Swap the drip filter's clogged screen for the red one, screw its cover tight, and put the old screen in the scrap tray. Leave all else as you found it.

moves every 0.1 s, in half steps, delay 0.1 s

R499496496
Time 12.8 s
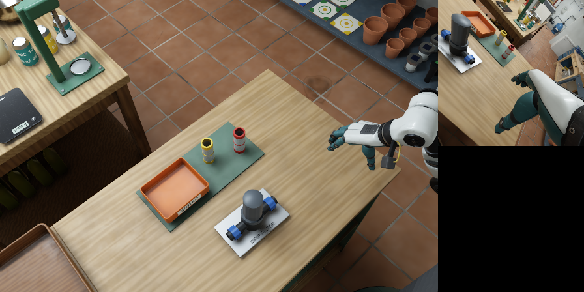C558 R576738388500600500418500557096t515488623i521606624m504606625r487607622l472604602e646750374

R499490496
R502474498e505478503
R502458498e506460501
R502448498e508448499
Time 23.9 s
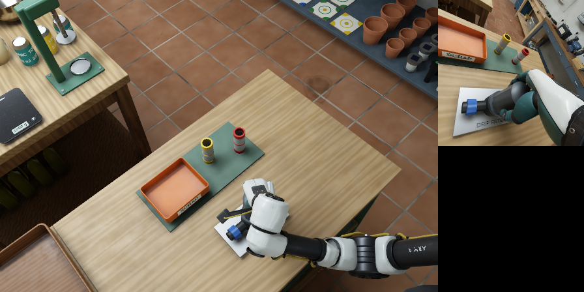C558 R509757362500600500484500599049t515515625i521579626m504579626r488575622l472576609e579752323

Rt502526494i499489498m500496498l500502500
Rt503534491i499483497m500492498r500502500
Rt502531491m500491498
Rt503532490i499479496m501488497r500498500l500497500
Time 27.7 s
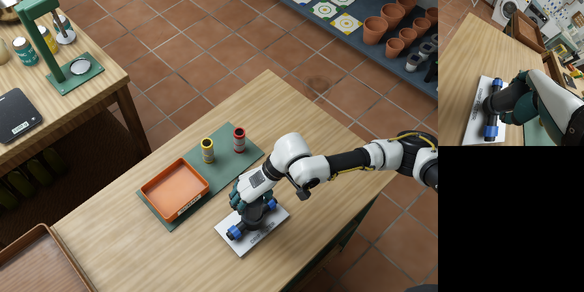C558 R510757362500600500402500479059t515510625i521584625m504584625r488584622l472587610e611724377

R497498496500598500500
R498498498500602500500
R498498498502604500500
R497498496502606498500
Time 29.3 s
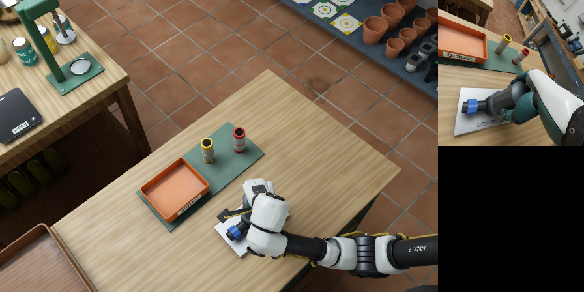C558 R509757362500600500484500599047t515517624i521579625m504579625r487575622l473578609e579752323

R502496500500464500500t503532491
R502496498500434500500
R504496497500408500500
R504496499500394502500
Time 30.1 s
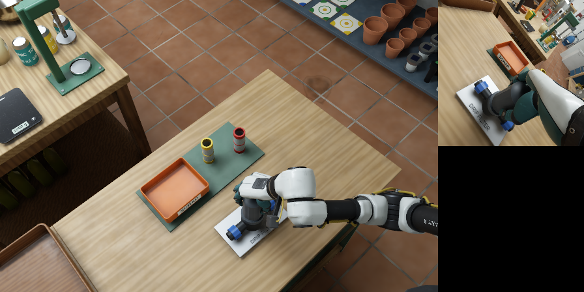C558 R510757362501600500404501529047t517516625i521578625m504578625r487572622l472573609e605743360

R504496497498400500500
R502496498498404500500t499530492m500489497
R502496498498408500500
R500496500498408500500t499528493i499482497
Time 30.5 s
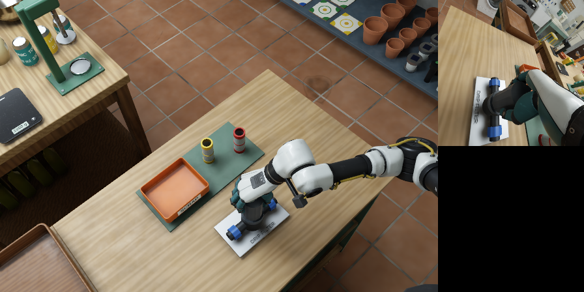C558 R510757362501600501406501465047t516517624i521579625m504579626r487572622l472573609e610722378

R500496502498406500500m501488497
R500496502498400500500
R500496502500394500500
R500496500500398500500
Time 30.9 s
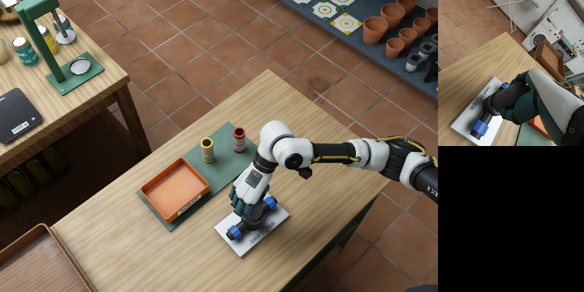C558 R510757362500600500448500415047t516517624i521579626m504579625r487572622l472573609e597725373

R500496498500412500500t499526494i500483497m501489498
R500496498500444500500t499512498i500492499m500495499
Rt500499500i500501500m500501500
R502496498500500498500t500498500i499503500m500503500r500503500l500503500
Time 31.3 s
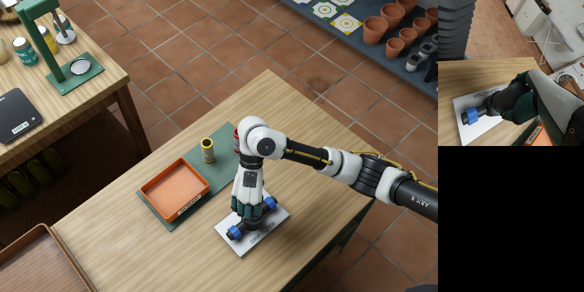C558 R510756362500600500487500401049t516516625i521580626m504579626r487572622l472573609e583728366

R502496498500510498500t500496500i499505500m500505500r500505500l500505500
R502496498500528500500t499492500i500507500m500507500r500512500l500513500
R502496498500548500500t499494500i500504500m500503500l500510500
R504496497502572500500t499497500i500499500m500499500
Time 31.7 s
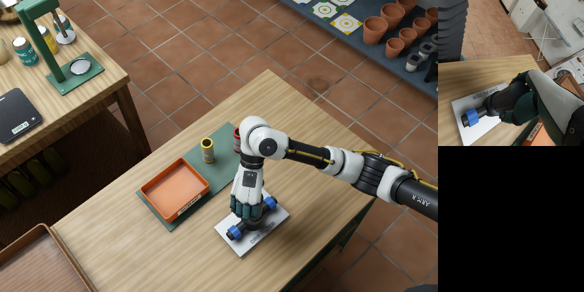C558 R510756362501600500469500405063t516509625i521586626m504586626r487582622l472585609e589727369

R504498497502590500500t499501500m500498500
R503498495500598502500l500501500
R501496494498594502500
R499496494498592502500
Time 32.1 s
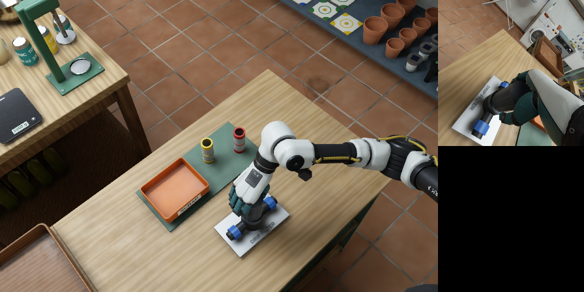C558 R510757362501600500420501441060t515509625i521584626m504584626r487584622l472586609e606721378

R497496494500592502500
R497498494500594502500
R497498494500596500500
R497498496500598500500
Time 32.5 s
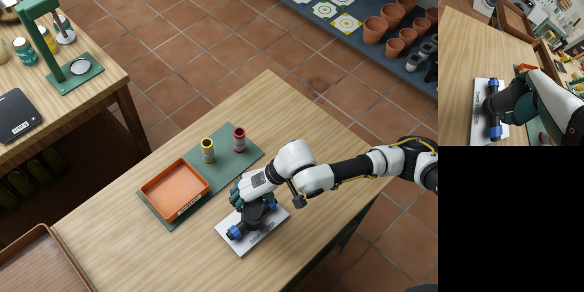C558 R510756362500600499400500500060t515509625i521584626m504584626r487584622l472587609e611730373

R498496498502600500500
R498498498502602500500
R497500496502604498500
R499500496499608496500
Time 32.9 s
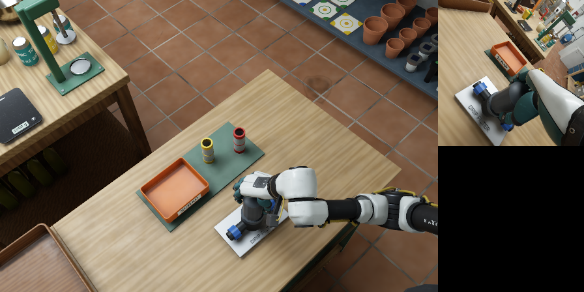C558 R509756362498600499423499563059t515509625i521584626m504584626r487584622l472587609e597751344

R499500496499606496500
R499498496502594498500
R501498496502574498500t500506500i500494500m500492500r500493500l500492500
R501498496502544498500t500511500i500489500m500488500r500488500l500488500
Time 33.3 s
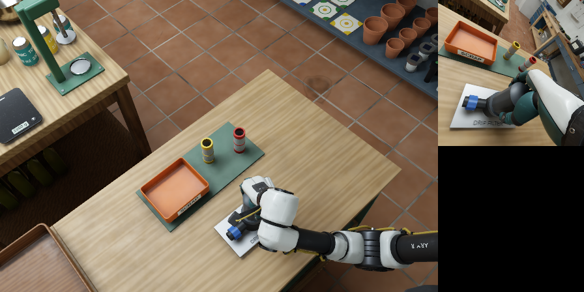C558 R509756362499600500475500597057t515511625i521582626m504582626r487583622l472584609e581753325

R501498496500520498500t500511500i500490500m500493500l500494500
R501498496500506498500t501500500i500500499m500499500l500495500
Rt502513498i500494499m500496498
Rt503525494i500487497m500492497
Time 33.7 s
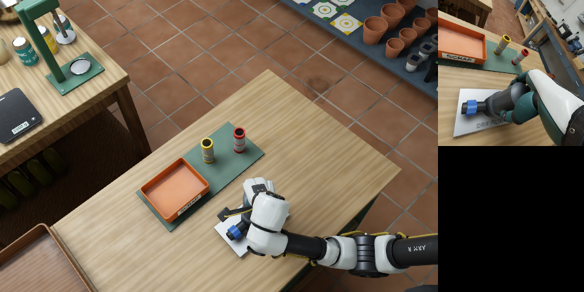C558 R509756362499600500484500599049t515514625i521578625m504578626r488573622l472575609e579752323

R502496498t503533492i500482497m500489497
Rt503531492
R502496498500484500500t503532491i499480496m501486497r500497500l500498500
R502496498500458500500
R504496497500426500500
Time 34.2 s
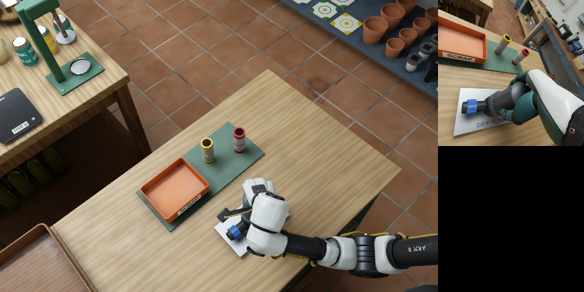C558 R509757362500600500478500598046t515517624i521577625m504578625r488571622l472573609e581753325

R504496499500402500500
R504496499500392500500
R502496500500392500500t501530492i499482496m500488497
R504496497500394500500t500529493i499483497m500489498
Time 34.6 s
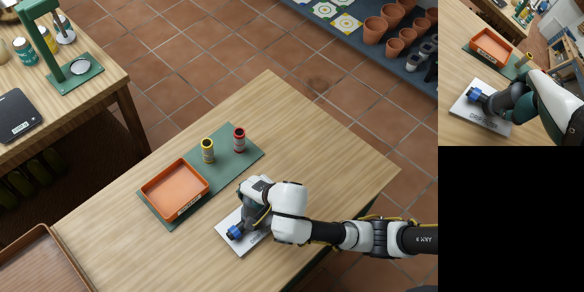C558 R509756362500600500424500565046t517516624i521577625m504577626r488570622l472572609e597750346

R504496497498398500500t499528493i499484497
R504496497498398500500
R504496497498402500500t498527494i499484497m501490497
R504496497498404500500t498526494
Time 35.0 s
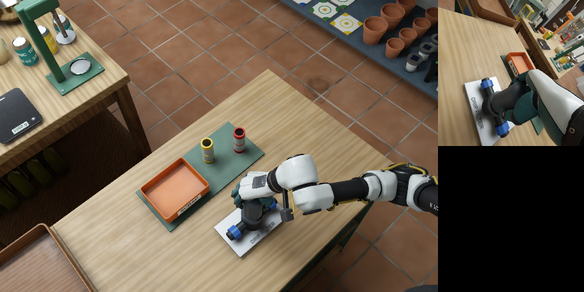C558 R510756362500600501400500500046t517516624i521577625m504577626r488570622l472572609e611729374

R502496500498408500500
R502496502498410500500m501488497
R502496502500408500500
R501496504500402500500t500527494
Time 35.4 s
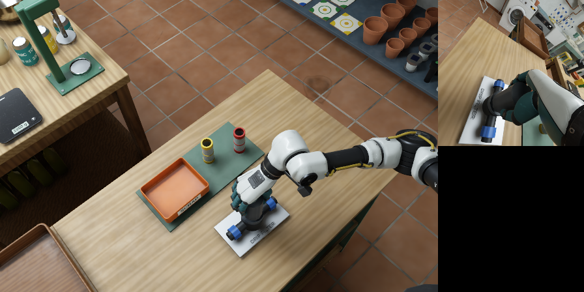C558 R510756362500600500418500442046t515516624i521577625m504578626r487570622l472572609e606722378

R500496502500394500500
R500496502500402498500
R500496500500416498500t500524495i499485498m500490498
R500496500500448498500t500510498i500494499m500496499
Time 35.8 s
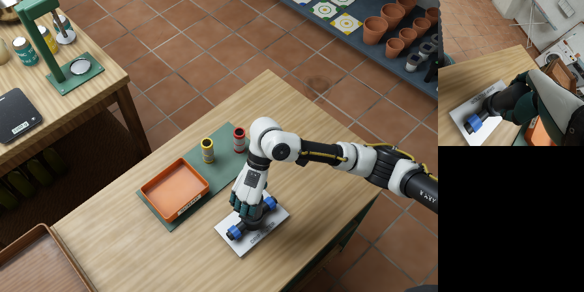C558 R510756362500600500471500404047t515516624i521577625m504578626r487570622l472572609e587728368

Rt500499500i500501500m500501500r500501500l500501500
R502496500502500500500t500497500i500503500m500503500r500503500l500503500
R502496500502510500500t499496500i500504500m500505500r500505500l500505500
R502496498500530500500t499493500i500507500m500507500r500514500l501511500
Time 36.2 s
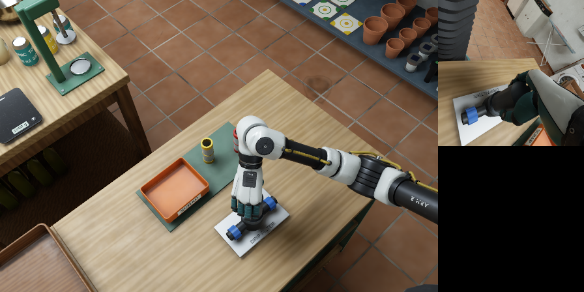C558 R510756362500600500485500401052t516514624i521580626m504580626r487572622l472574609e584728366

R501496496500552500500t499495500m500504500r500512500l501509500
R502496498500574500500t499498500i500501500m500501500l501505500
R504496497500590500500t500501500m500499500l500504500
R504498497500598500500
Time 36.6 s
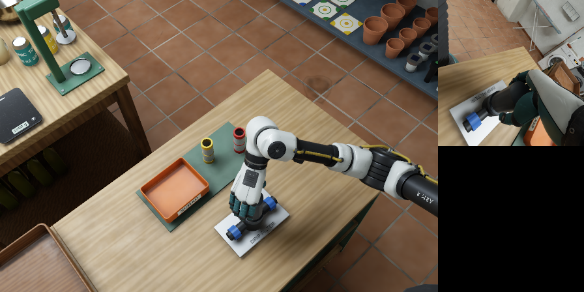C558 R510756362501600500449500414062t515509624i521585626m504585626r487584622l473584609e598725374

R501496494500596502500
R499496492500592502500
R497496492500592502500
R497498494500594502500
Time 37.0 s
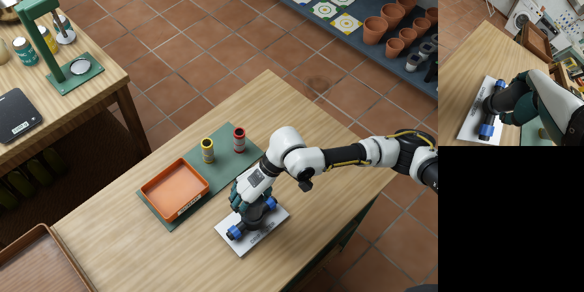C558 R510756362501600500408501462060t515510624i521584626m504585626r487584622l473587609e611722378

R497498496500596502500
R498498498500598500500
R496498499500600500500
R498498498502602498500
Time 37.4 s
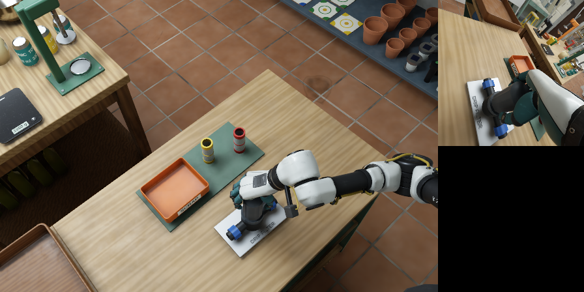C558 R510756362499600499403500526060t515510624i521584626m504585626r487584622l473587609e605743359

R499500496502604498500
R499500496501608496500
R499500496501606496500
R499498496502592498500
